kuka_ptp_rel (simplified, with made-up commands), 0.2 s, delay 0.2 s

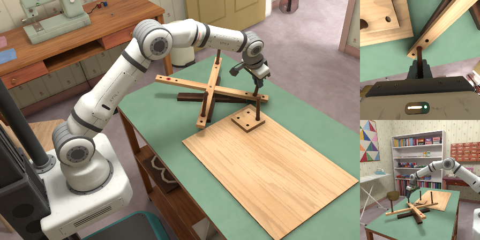R joints 0 48 70 12 46 -9, 791 28 92, 29 15 -95, -4 99 14, 13. Torso joints 415. Base. Camera 115 -828 873, 26 71 -65, 88 -45 -14

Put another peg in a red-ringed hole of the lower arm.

PTP_REL {A1 -1.11, A2 -2.37, A3 2.96, A4 -4.02, A5 -3.36, A6 3.00}
GRIP(0.0)
